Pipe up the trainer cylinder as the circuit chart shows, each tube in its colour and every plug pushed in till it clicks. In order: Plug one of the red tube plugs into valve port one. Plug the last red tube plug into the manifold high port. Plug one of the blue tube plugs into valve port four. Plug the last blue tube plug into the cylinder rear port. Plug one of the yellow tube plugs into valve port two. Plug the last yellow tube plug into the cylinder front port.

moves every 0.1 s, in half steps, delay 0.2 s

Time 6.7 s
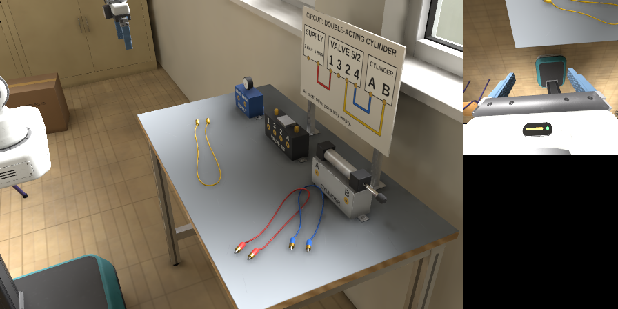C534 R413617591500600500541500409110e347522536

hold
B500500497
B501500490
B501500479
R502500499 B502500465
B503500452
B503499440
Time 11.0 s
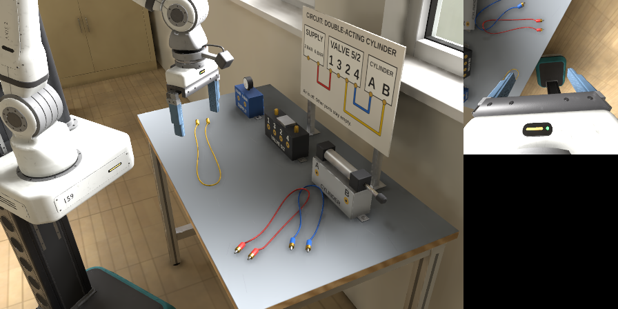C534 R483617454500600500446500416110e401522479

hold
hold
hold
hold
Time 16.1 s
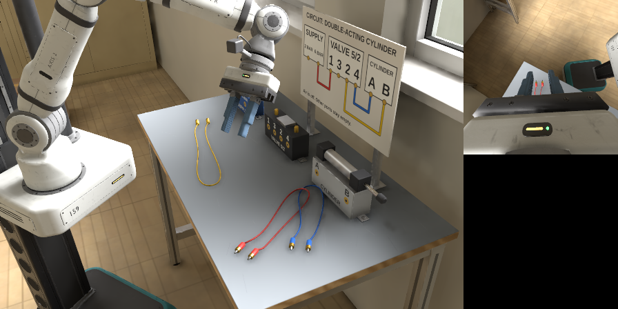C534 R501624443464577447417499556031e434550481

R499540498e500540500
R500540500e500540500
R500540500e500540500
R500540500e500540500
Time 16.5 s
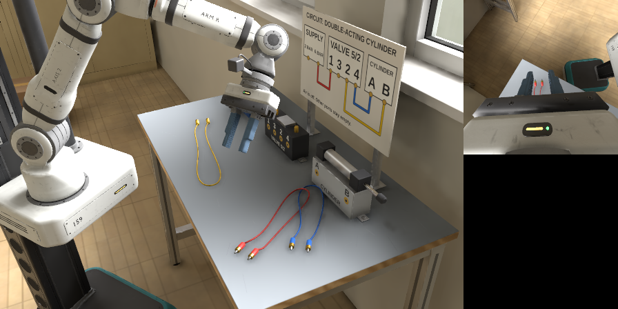C534 R501632442464577447417500556031e434559481

R500538500e498540501
R500540500e500540500
R498540501e500540500
R498540501e498540501
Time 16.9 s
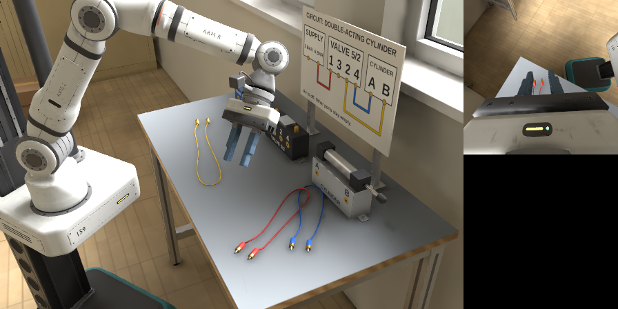C534 R501640442464577447417500556031e434568481

R500538500e498542501
R500540500e500542500
R500540500e500542500
R500542500e500542500
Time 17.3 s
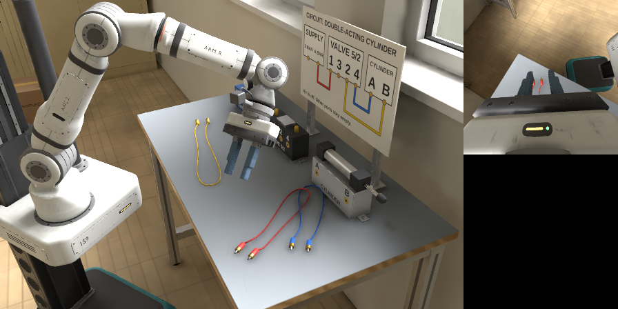C534 R501649443464577447417500556031e433576481

R500542500e500542500
R500542500e500542500
R500542500e500542500
R500540500e500542500
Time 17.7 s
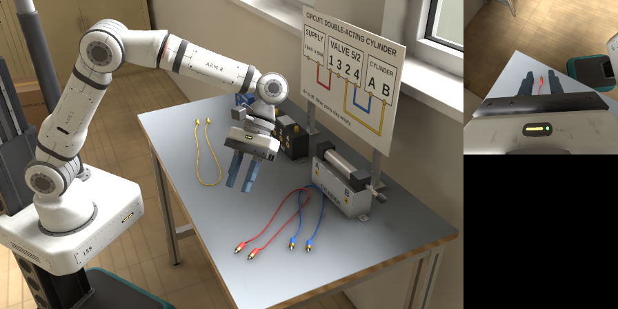C534 R501658442464577447417500556031e434585481

R500542500e500542500
R500542500e500542500
R500540500e498540501
R500538500e498540501
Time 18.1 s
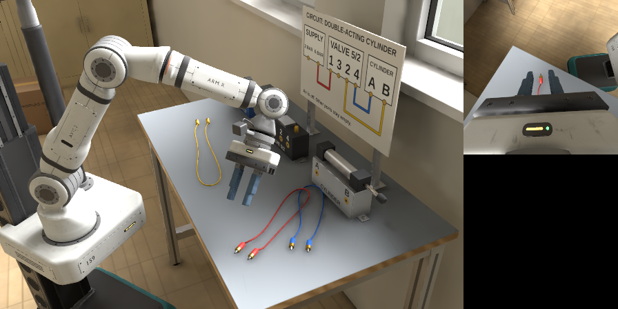C534 R501667442464577447417500556031e434595481

R498540501e498540501
R498538501e498540501
R500532500e497540499
R500524500e497534499
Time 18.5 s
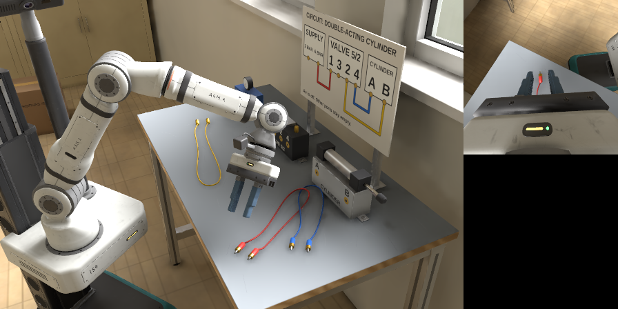C534 R501677443464577447417500556031e433603481

R499516498e497522499
hold
hold
hold
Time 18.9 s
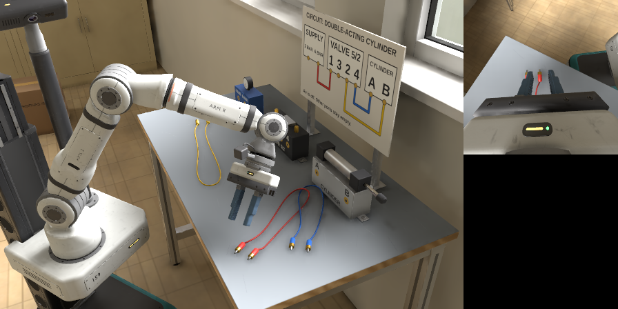C534 R501680442464577447417500556031e433608481

hold
hold
R501522497500502500500
R501542494
R502554492500502500500
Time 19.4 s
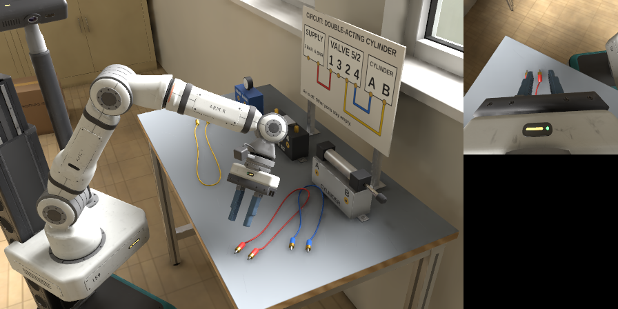C534 R501682442464577447417500556031e434609481

R500552493499502498500
R501548494
R499538496500502500500
R499526496
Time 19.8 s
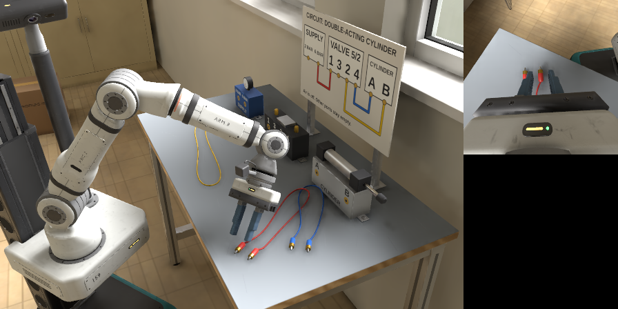C534 R501693441463576447418500557031e437611480

R498518497
R499510498
hold
R500500500
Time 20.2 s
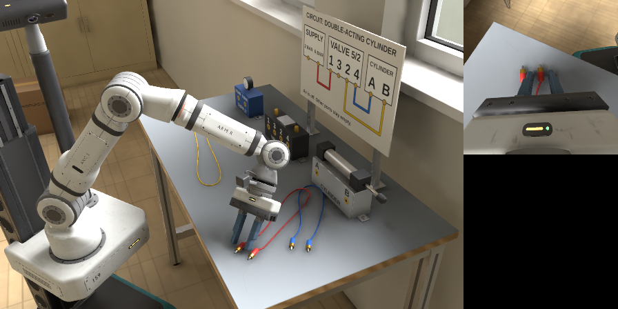C534 R501697440463577447418500558031e439612479

R500500500500500500469
hold
hold
hold
hold
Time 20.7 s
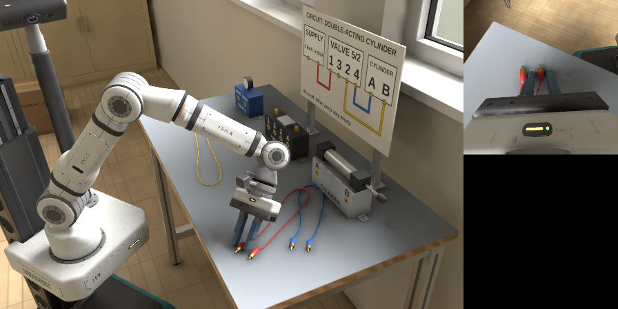C534 R501697440463576447418500558012e439612479

hold
hold
hold
hold
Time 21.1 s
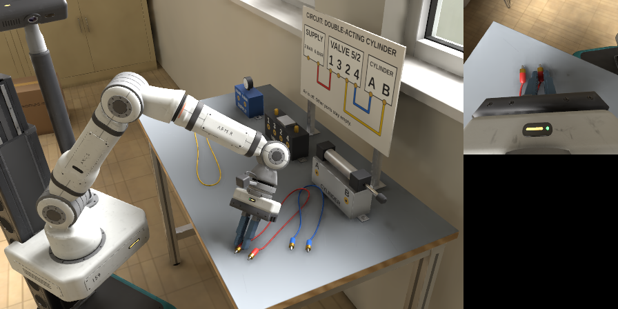C534 R501697440463576447418500558011e439612479

R499472506500498500500
R499446513500496500500
R500436539500484500500
R503448561500472500500
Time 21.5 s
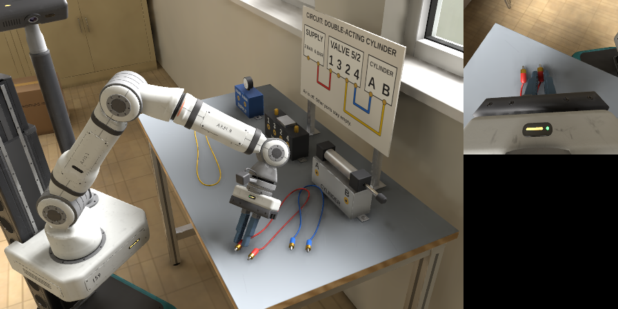C534 R501692441464577447418500557011e436611480

R503464568500466500500
R503480558500464500500
R504488553500462500500
R504490553500462500500
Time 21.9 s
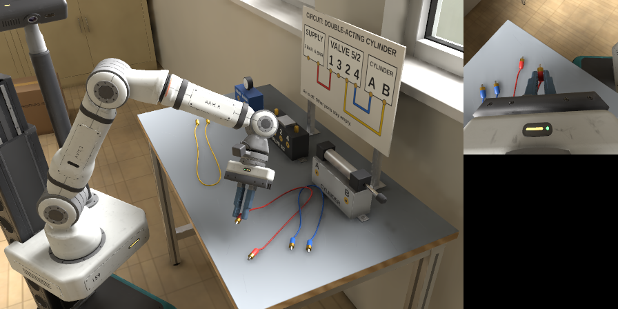C534 R502684454477577440407500536011e428605487

R504492553500462500500
R505494554500462500500
R505494554502462499500
R505496554502462499500
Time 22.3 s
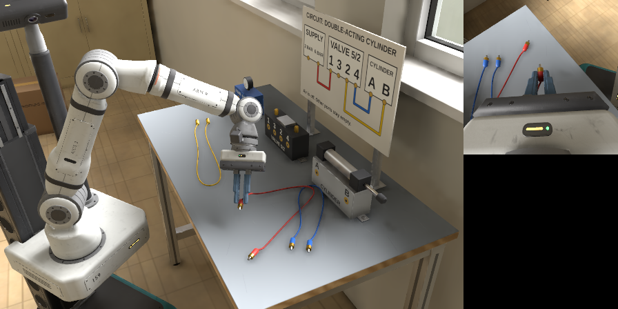C534 R502682466495576435400500507011e420601492

R505498554501462502500
R504498555500460500500
R504498555500460500500
R504496555500462500500
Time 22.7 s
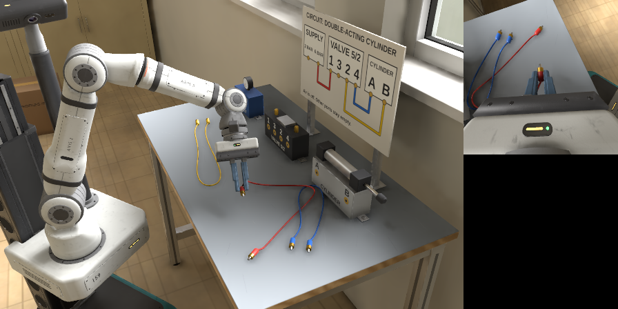C534 R503681478514576437402500478011e412598494

R506498556501462502500
R505500557502462499500
R505500557502462499500
R503500558500462500500
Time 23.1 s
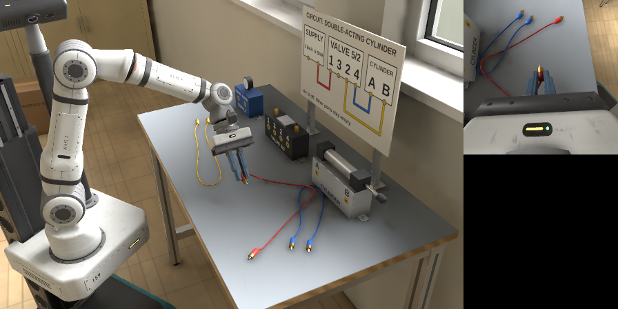C534 R504681490531576444412500452011e406596495

R503500558500460500500
R503500558500460500500
R503500558501462502500
R503502558501462502500
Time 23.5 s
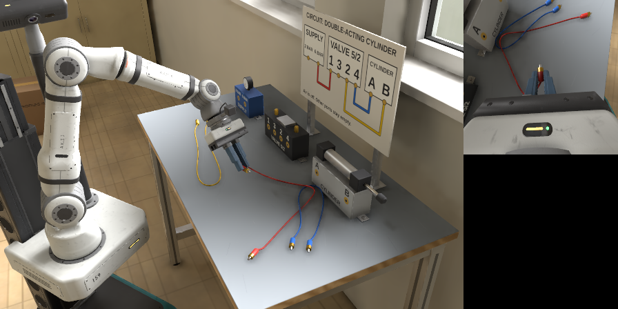C534 R505681502546576455430500428011e401595496

R501502559502462499500
R501502559502460499500
R503504561500460500500
R501504559500462500500
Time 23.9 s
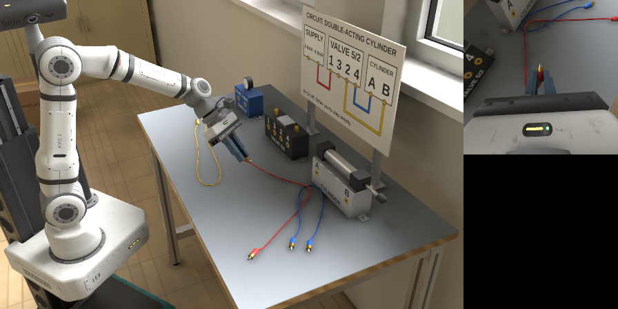C534 R505681515557577470453500412011e397594495

R500504560500462500500
R500502560500462500500
R500504560500460500500
R500506560501460502500
